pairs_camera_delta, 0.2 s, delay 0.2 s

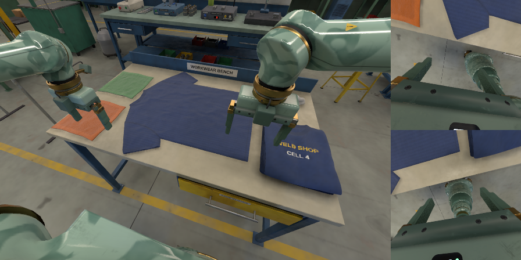R 144 11 397, 0 66 75, 95 24 -21, 110. L -329 -28 500, 0 67 74, 95 24 -21, 110. Base. Head 19 49. Camera 1420, 0 -66 -75

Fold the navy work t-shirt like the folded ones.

R: position x=+0 y=+24 z=+27 rotation rx=-0.5 ry=+0.0 rz=+0.0 | L: position x=+2 y=+24 z=+28 | base forward=+0 left=+0 turn_left=+0.0
